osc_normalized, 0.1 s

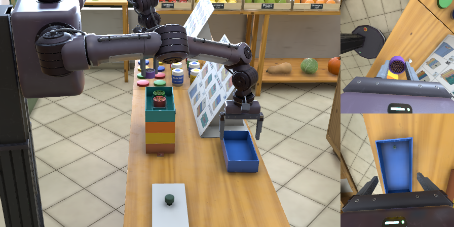R 638 -144 83, 0 0 -100, -98 18 0, 110. L 392 236 178, 0 0 -100, 94 34 1, 42. Base. Camera 137 -1403 840, 18 87 -45, 98 -20 2

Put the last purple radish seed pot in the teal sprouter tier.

[0.000, 0.000, 0.000, 0.000, 0.000, 0.000, -1.00, -0.006, -0.160, 0.035, -0.008, 0.008, 0.023, 0.41, 0.000, 0.000, 0.000]
